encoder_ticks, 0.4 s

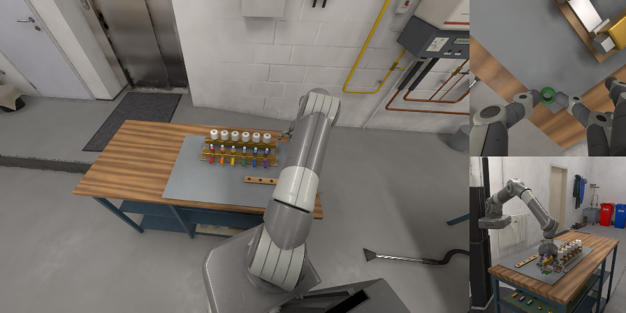R joints 45 61 2 64 -21 66 -77, 560 -492 70, -2 -1 -100, 96 29 -2, 20, tips 0 -23 176, 30 97 175, 0 21 178, -30 107 171. Torso joints 838. Base. Head -22 51. Camera 11 127 862, 58 -24 -77, -38 -92 0
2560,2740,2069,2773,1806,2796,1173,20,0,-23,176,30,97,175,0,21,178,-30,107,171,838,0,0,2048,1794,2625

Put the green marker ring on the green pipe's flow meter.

2542,2628,2087,2836,1770,2859,1082,6,0,-19,174,30,94,176,0,13,175,-30,108,170,838,0,0,2048,1794,2625
